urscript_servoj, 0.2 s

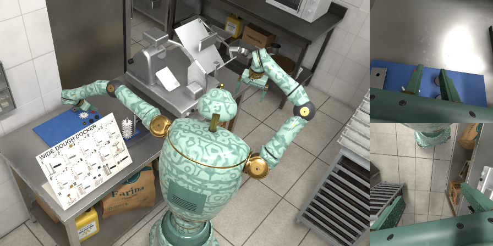R joints 157 23 -92 88 -91 141 -160, 337 -85 459, 0 0 -100, 0 100 0, 110. L joints 140 68 105 55 -71 -110 78, 230 742 71, 61 -26 -75, -38 -93 1, 31. Torso joints 269. Base. Camera -979 -215 1498, 67 22 -71, 40 -91 11
servoj([2.7468, 0.3946, -1.5992, 1.5297, -1.5858, 2.4622, -2.7996]) # right
rq_move(0) # right
servoj([2.4358, 1.1802, 1.8365, 0.9639, -1.2335, -1.9251, 1.3593]) # left
rq_move(183) # left
set_torso([0.269])
set_base([0.000, 0.000, 0.0000])

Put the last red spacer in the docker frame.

servoj([2.3936, 1.1969, 1.8776, 0.9550, -1.2149, -1.8106, 1.3922]) # left
set_base([0.000, 0.000, -0.0003])
